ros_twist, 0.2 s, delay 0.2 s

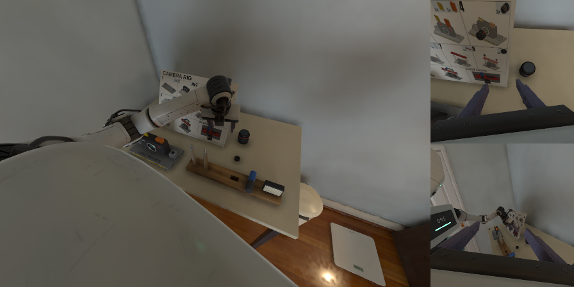R 434 -165 1195, 3 100 -7, 94 -5 -34, 128. L 527 320 932, 38 20 -90, 48 -88 1, 77. Base. Head 38 48. Camera 132 49 1361, 53 41 -74, 62 -79 0

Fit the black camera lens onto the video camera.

right_twist: {linear: {x: 0.000, y: 0.000, z: 0.000}, angular: {x: 0.00, y: 0.00, z: 0.00}}
right_gripper: {position: 0.128}
left_twist: {linear: {x: 0.148, y: -0.080, z: -0.040}, angular: {x: -0.38, y: 0.52, z: 0.46}}
left_gripper: {position: 0.077}
cmd_vel: {linear: {x: 0.000, y: 0.000}, angular: {z: 0.00}}
head: {pan: 0.00, tilt: 0.00}
